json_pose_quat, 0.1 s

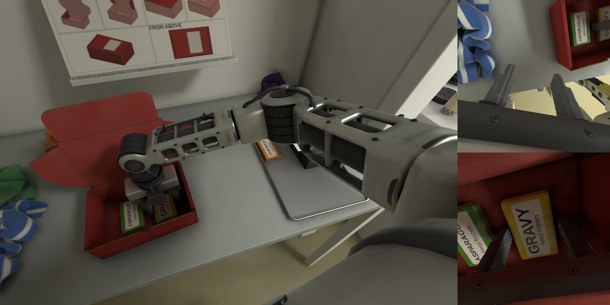R 416 22 858, 0 0 -100, -3 -100 0, 64. L 395 284 1041, 14 -21 -97, -47 -87 13, 50. Base. Head -24 49. Camera 111 -32 1358, 60 -27 -75, -41 -91 0
{"right": {"position": [0.416, 0.022, 0.858], "rotation": [0.002, 1.000, -0.015, -0.001], "gripper": 0.064}, "left": {"position": [0.395, 0.284, 1.041], "rotation": [0.087, 0.964, -0.234, 0.092], "gripper": 0.050}, "base": [0.000, 0.000, 0.000], "head": [-0.426, 0.850]}

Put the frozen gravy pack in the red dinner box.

{"right": {"position": [0.417, 0.022, 0.911], "rotation": [0.002, 1.000, -0.015, 0.001]}, "head": [-0.424, 0.850]}
